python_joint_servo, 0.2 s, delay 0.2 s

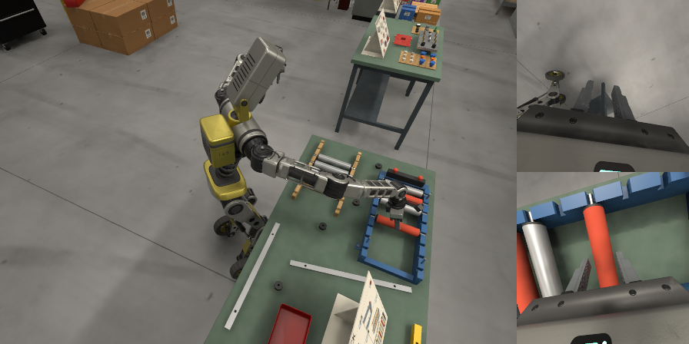R joints 89 52 -112 44 -90 57 45, 571 -571 74, 25 -28 -93, -74 -67 0, 47. L joints 105 55 -122 39 -69 84 66, 495 571 157, 1 0 -100, 100 -7 1, 34. Torso joints 418. Base. Camera -294 -943 1155, 28 61 -74, 92 -39 2
right.servo_j([1.553, 0.906, -1.949, 0.769, -1.567, 1.003, 0.779])
right.gripper.move(0.047)
left.servo_j([1.830, 0.968, -2.134, 0.688, -1.205, 1.462, 1.157])
left.gripper.move(0.034)
torso.move(0.418)
base.move(0.000, 0.000, 0.000)

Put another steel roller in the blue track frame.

right.servo_j([1.759, 1.039, -2.059, 1.188, -1.700, 1.098, 1.063])
right.gripper.move(0.050)
left.servo_j([1.831, 0.966, -2.134, 0.686, -1.205, 1.464, 1.156])
torso.move(0.417)
